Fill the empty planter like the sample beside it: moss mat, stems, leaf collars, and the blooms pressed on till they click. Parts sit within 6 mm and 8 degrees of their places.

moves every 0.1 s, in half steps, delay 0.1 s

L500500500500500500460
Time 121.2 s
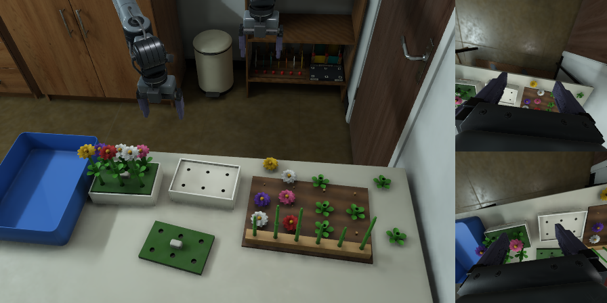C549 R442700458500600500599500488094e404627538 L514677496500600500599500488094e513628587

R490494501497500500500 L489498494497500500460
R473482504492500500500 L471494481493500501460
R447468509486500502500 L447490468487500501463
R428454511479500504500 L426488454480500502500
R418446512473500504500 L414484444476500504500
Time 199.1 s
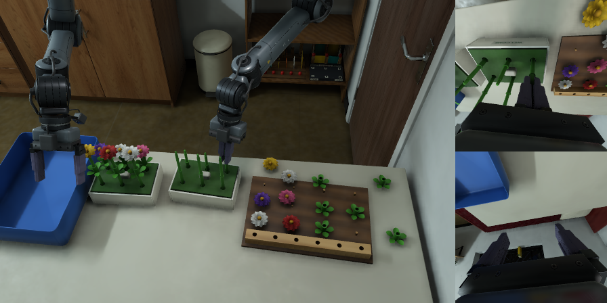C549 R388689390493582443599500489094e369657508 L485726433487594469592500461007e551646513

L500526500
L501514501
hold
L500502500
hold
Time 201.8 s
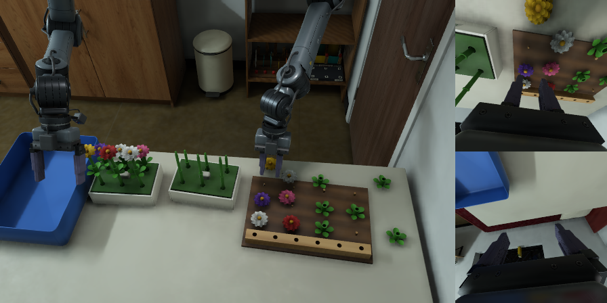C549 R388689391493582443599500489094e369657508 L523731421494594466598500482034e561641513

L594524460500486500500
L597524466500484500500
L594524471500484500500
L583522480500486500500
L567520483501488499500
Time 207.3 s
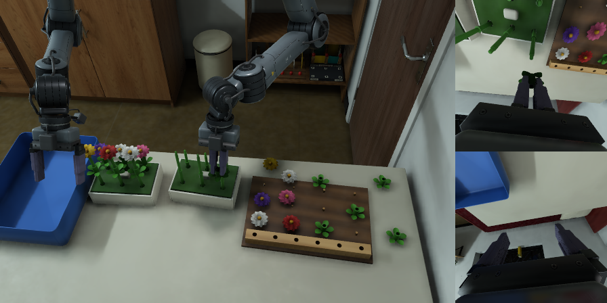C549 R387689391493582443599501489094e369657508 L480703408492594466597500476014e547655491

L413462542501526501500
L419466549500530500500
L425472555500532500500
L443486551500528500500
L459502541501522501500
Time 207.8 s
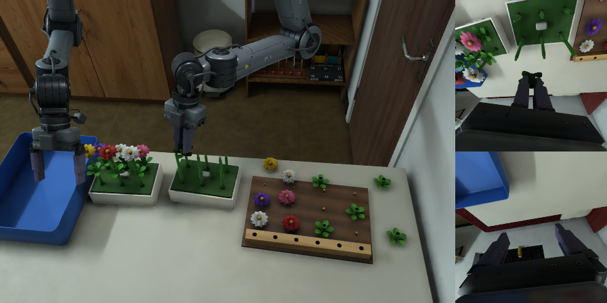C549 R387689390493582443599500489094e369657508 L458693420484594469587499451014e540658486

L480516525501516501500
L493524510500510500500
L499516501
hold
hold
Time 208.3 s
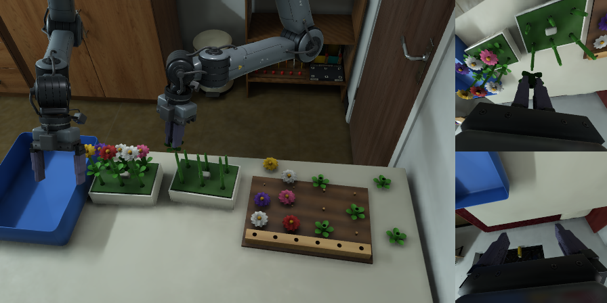C549 R388689390493582443599500489094e369657508 L452696426480594472580499440014e541657483

hold
L501500499
hold
hold
hold
L500500500
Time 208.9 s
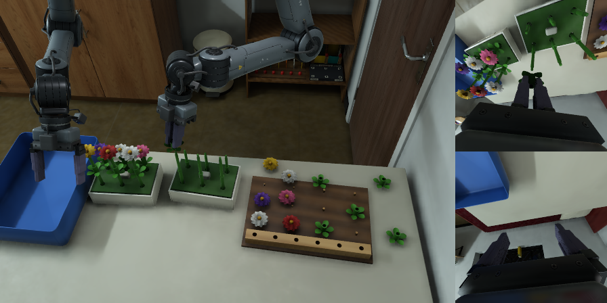C549 R388689390493582443599500489094e369657508 L452697426480594472580500440014e541657483

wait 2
L499512501
L500524503
L501528501
L501528501
L500526503
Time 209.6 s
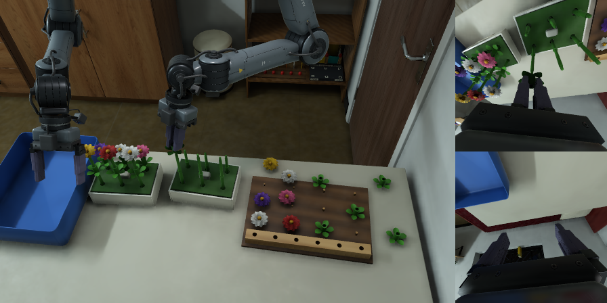C549 R388689390493582443599500489094e369657508 L452701426480594472580500440014e545656476

L500522500
L500512500
hold
hold
hold
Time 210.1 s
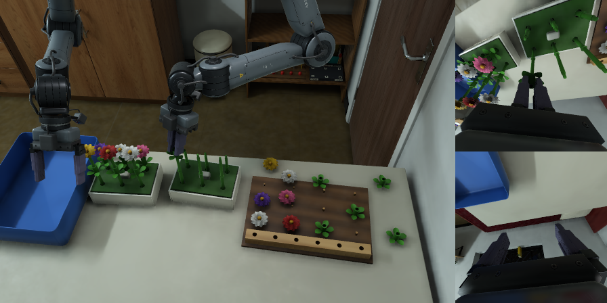C549 R387689390493582443599500489094e369657508 L452705427480594472580500440014e547655473

L499520499e503496483
L500540500e511490462
L501552499e513486452
L501556499501500501500e508488459
L499552501
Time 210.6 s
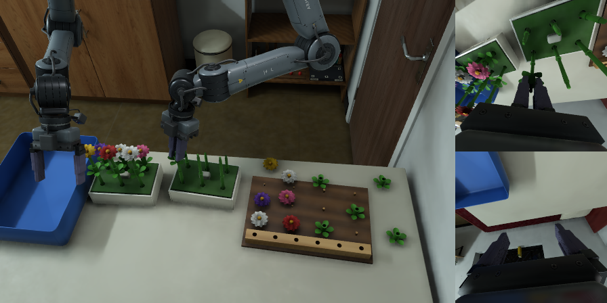C549 R388689390493582443599500489094e369657508 L452713426480594472580499440014e549653466

L500542500
L501524501
hold
hold
hold
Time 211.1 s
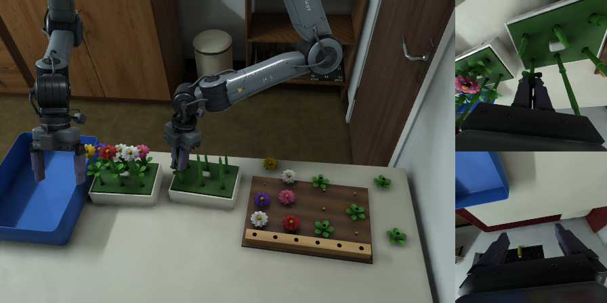C549 R387689390493582443599500489094e369657508 L452722426479594473580500441014e550652462

hold
hold
L499500501
hold
hold
hold
L500500500500500500517
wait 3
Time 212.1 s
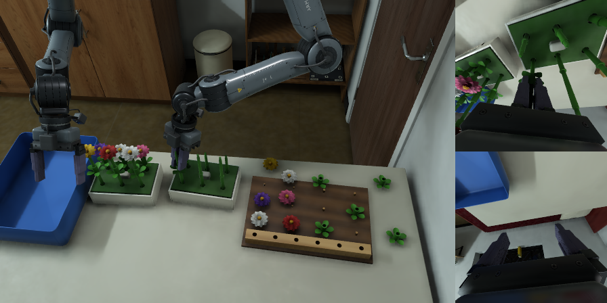C549 R388689390493582443599500489094e369657508 L452722427479594473580500440016e549652462

hold
hold
L504492504
L512478516
L521462527500498500500
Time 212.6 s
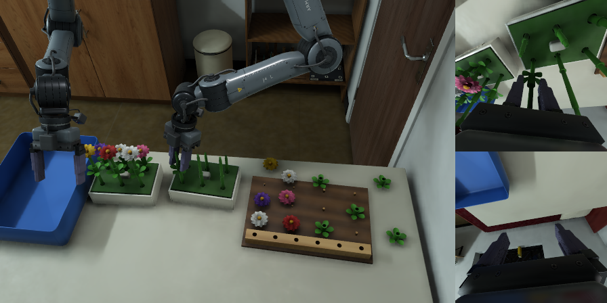C549 R387689390493582443599500489094e369657508 L452721427479594473580500440031e550652462

L527448535500494500500
L528432529500490500500
L525414512500488500500
L527416488500488500500
L536440466500488500500
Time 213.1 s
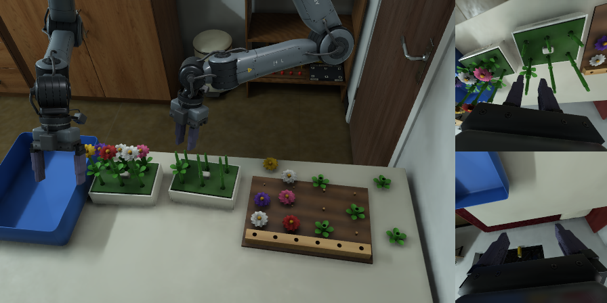C549 R388689390493582443599500489094e369657508 L459704433481594471584501446031e557650470

L558470456500488497503
L583496457500488497500
L598516467500488500500
L602530480500488500500
L601536490499490499500e495474573
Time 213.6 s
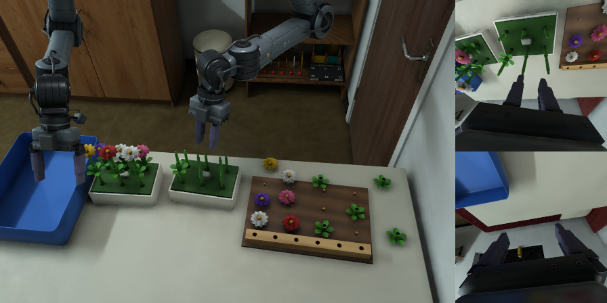C549 R388689391493582443599500489094e369657508 L480698424485594470590501456034e547650510

L602538494499492499500
L603540501499492499500
L600542510500490500500e526470533
L600542510500492500500e536470524
L599542511500492500500
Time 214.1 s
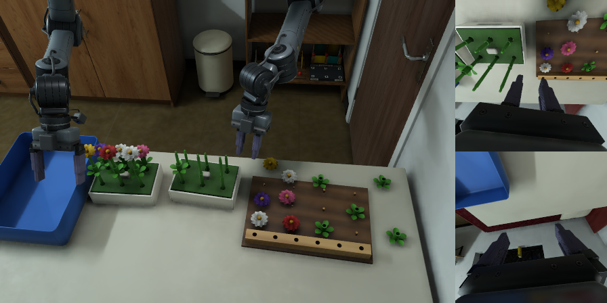C549 R387689391493582443599500489094e369657508 L505708424487594468593500463034e548644520

L594544515500492500500
L594546518499494499500
L594546518499494499500
L593546519500494500500
L591546521500494500500
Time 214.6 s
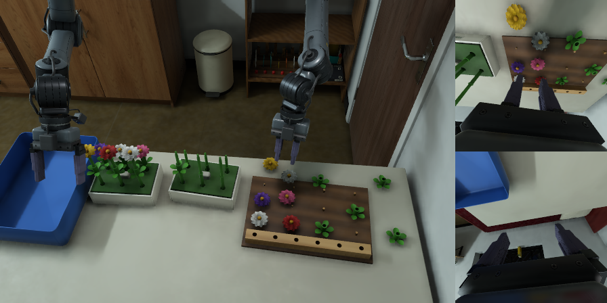C549 R388689391493582443599500489094e369657508 L532721428489594467595500469034e556636525

L591548521500494500500
L584546519501496499500
L573544516501496499500
L554538510
L530532505
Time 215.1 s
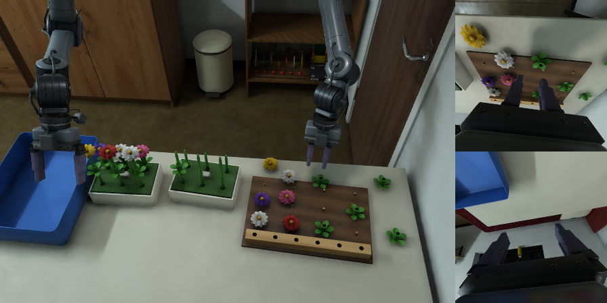C549 R388689390493582443599500489094e369657508 L555734434491594467597500474034e561633525

L511522500
L501510499
hold
hold
hold
hold
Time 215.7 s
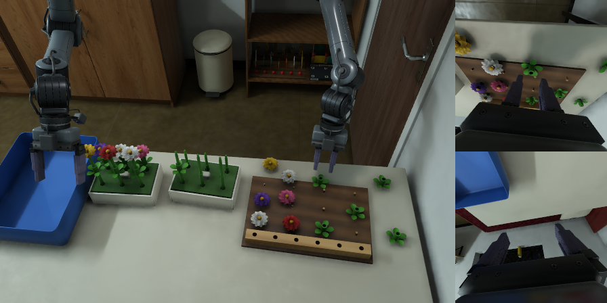C549 R388689390493582443599500489094e369657508 L559738434491594467597500474034e561634523

L499502501500492500500
L499504501500484500500
L497508500500478500500
L499508499500472500500
L497510500500468500500
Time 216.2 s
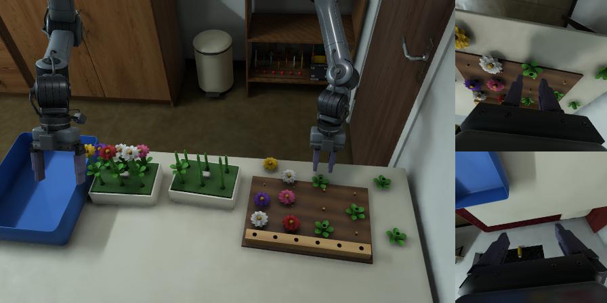C549 R388689390493582443599500489094e369657508 L559740434496594467599500487034e558636524

L497512500499466499500
L497514497499466499500
L497514497500468500500
L500518497500476500500
L502526496500484500500
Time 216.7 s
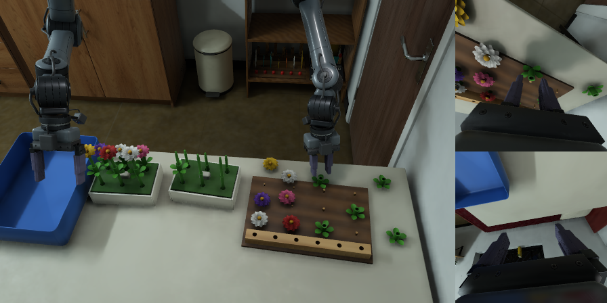C549 R387689390493582443599500489094e369657508 L558744434507594467598500520034e546642526

L503532492
L502532490
L502518493
hold
hold
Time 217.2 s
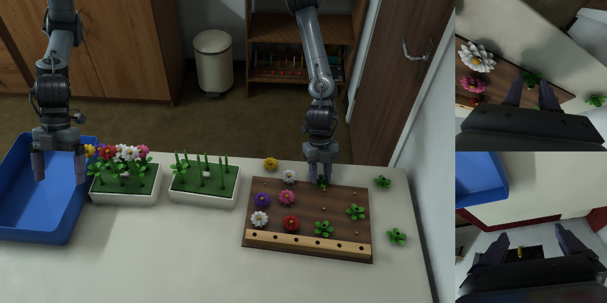C549 R387689390493582443599500489094e369657508 L559750432508594467597500523034e545645522

L500500500500500500476
hold
hold
hold
hold
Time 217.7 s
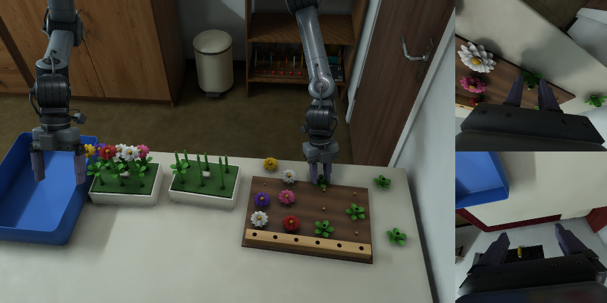C549 R387689390493582443599500489094e369657508 L559750432508594467597500523024e545645522

hold
hold
hold
L500480500500500500495
L497460500
L484452507500504500500
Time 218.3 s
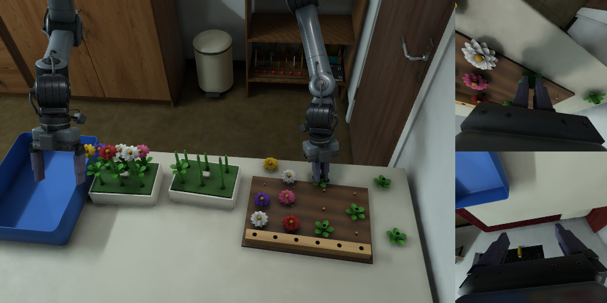C549 R388689390493582443599500489094e369657508 L559746432508594467597500523015e545643524

L463450513500510500500
L437448518500514500500
L419446519500516500500
L409448520500516500500
L408450516500518500500
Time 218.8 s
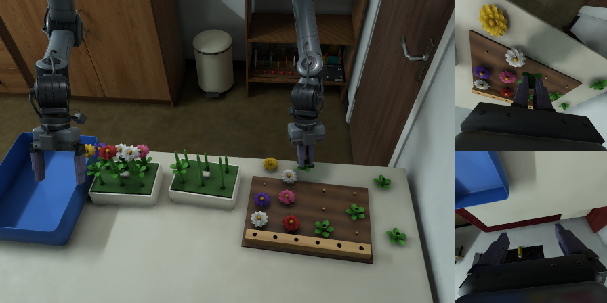C549 R387689390493582443599500489094e369657508 L543732436504594466599500512015e543638532

L406452512500520500500
L404452509500520500500
L404452506500520500500
L405454502499522501500
L405454499499522501500
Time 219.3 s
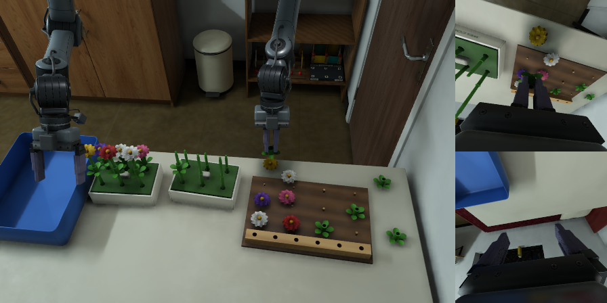C549 R387689391493582443599500489094e369657508 L517719439498594466600500493015e541633538

L405452493500524500500
L404450486500526500500
L407450481500526500500
L413454478500526500500
L417456474500526500500
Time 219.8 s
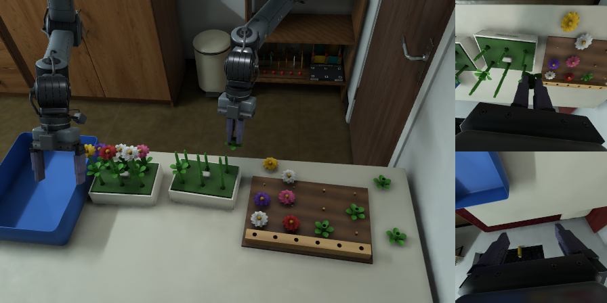C549 R387689391493582443599500489094e369657508 L491705436489594467595500469015e543640530

L424460473500524500500e532562340
L432464469503524500500e530546325
L440470466503524500500e514526355
L451476463501522499500e482520420
L455486471501516501500e455520485
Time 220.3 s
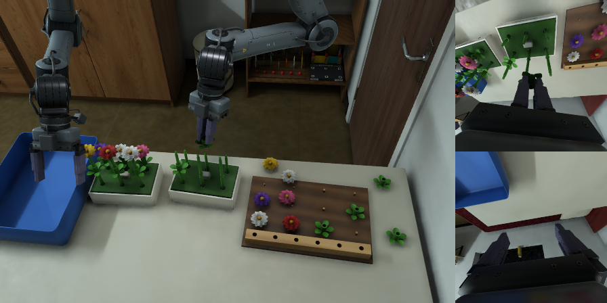C549 R388689390493582443599500489094e368657508 L473695427483594471585499448015e551653490

L472504482500510503500e444518531
L492516491e449510554
L501512499499502499500e474502533
Le497498506
hold
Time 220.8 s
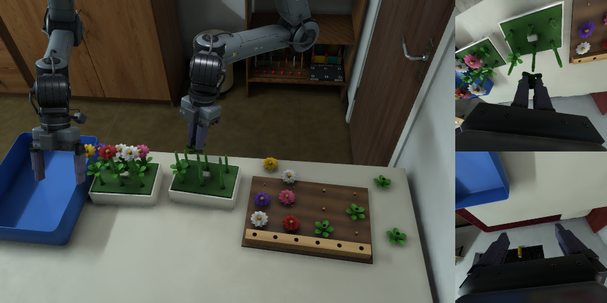C549 R387689391493582443599500489094e369657508 L468696424480594472581500442015e540656494

hold
hold
hold
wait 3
L499512499
L500524500
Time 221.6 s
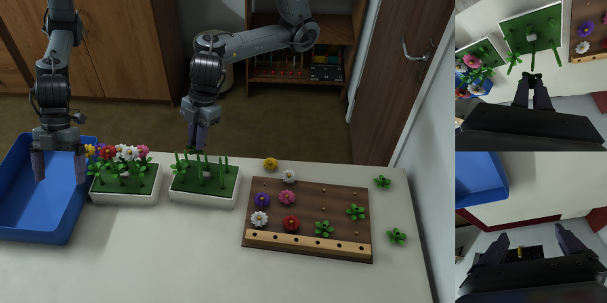C549 R388689390493582443599500489094e369656508 L468697423480594472581500442015e540656494

L500530506
L501528501
L501526499
L500522500
L501514501
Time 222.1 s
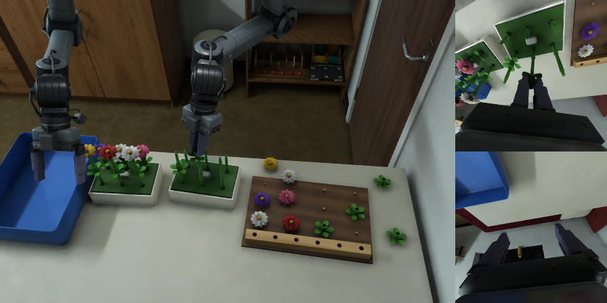C549 R387689390493582443599500489094e369657508 L468704423480594472581500442015e526655510

hold
hold
hold
L500494503
L500476503
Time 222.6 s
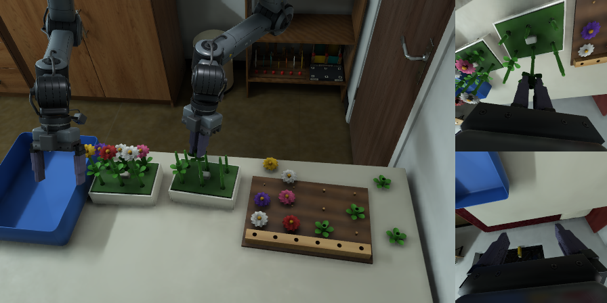C549 R387689390493582443599500489094e369656508 L468704424480594472581500442015e524654513

L499462499
L501462499
L501478501
Le505502485
L497498503501500501500
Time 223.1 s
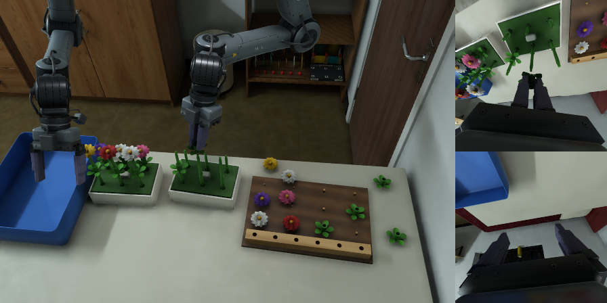C549 R388689390493582443599500489094e369657508 L468697424481594472581499442015e540656494

hold
hold
hold
hold
L497512497
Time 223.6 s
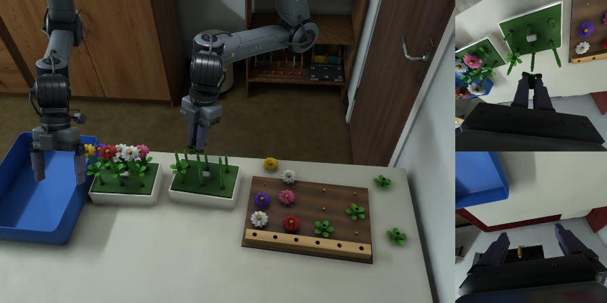C549 R388689391493582443599500489094e369657508 L468696424480594472581500442015e539657494

L499524499
L500530503
L503528500
L501526499
L500522500
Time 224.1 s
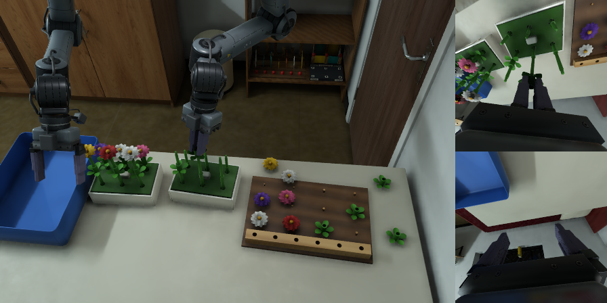C549 R387689391493582443599500489094e369657508 L468703423480594473581500442015e525656509

L501514501
hold
hold
hold
L500518500
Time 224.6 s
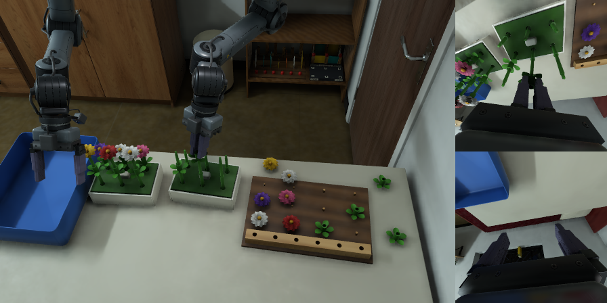C549 R388689390493582443599500489094e369657508 L468705424480594472581500442015e520654515

L500540500
L499554501
L499558501
L500552500
L500542500
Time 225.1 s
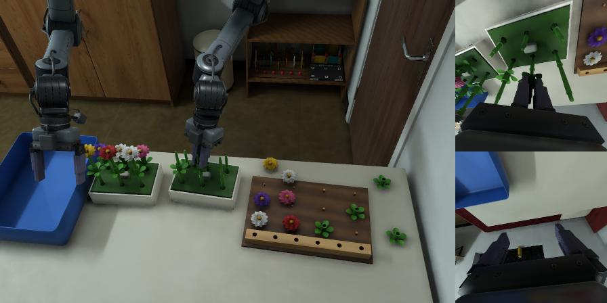C549 R387689390493582443599500489094e369657508 L468718424480594473581500442015e508650521

L501524501e499500501
hold
hold
hold
L497500500500500500516
